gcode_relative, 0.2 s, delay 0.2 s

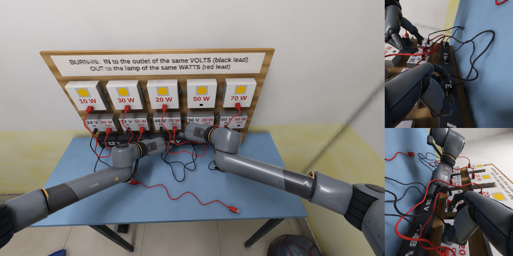R 615 14 191, 70 4 -71, 13 97 19, 16, tips 17 24 107, 26 69 109, 6 44 75, -13 40 67. L 625 165 85, 68 4 -74, -25 95 -18, 16, tips 17 -24 107, 26 -69 109, 6 -44 75, -13 -40 67. Base. Camera 133 2 726, 70 2 -72, 3 -100 0

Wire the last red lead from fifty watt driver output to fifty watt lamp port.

T1 G91 G1 X-31.4 Y-12.1 Z7.9 A0.0 B0.0 C0.0 S16.4
T2 G91 G1 X-32.8 Y8.4 Z8.8 A0.0 B0.0 C0.0 S16.4
